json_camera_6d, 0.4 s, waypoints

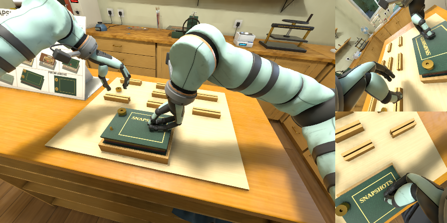R -40 34 346, -82 44 37, 57 60 55, 0, tips 13 34 104, 20 41 105, 4 37 103. L -166 -82 426, -6 75 66, -90 25 -37, 37, tips 12 -15 104, 19 -63 106, 5 -64 106. Base. Head -10 23. Camera 335, 6 -75 -66
{"right": {"position": [-0.040, 0.034, 0.346], "rotation": [-0.018, -0.665, 0.747, 0.575, 0.605, 0.552], "gripper": 0.000, "thumb": [0.013, 0.034, 0.104], "index": [0.020, 0.041, 0.105], "middle": [0.004, 0.037, 0.103]}, "left": {"position": [-0.166, -0.082, 0.426], "rotation": [0.442, 0.608, -0.659, -0.895, 0.253, -0.367], "gripper": 0.037, "thumb": [0.012, -0.015, 0.104], "index": [0.019, -0.063, 0.106], "middle": [0.005, -0.064, 0.106]}, "base": [0.000, 0.000, 0.000], "head": [-0.176, 0.403]}

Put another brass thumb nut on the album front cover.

{"right": {"position": [-0.040, 0.036, 0.348], "rotation": [-0.017, -0.663, 0.748, 0.569, 0.609, 0.553], "gripper": 0.000, "thumb": [0.014, 0.036, 0.103], "index": [0.019, 0.039, 0.104], "middle": [0.005, 0.041, 0.105]}, "left": {"position": [-0.188, -0.121, 0.473], "rotation": [0.792, 0.435, -0.428, -0.607, 0.495, -0.621], "gripper": 0.037, "thumb": [0.012, -0.015, 0.104], "index": [0.019, -0.063, 0.106], "middle": [0.005, -0.064, 0.106]}, "base": [0.000, 0.000, 0.000], "head": [-0.175, 0.403]}
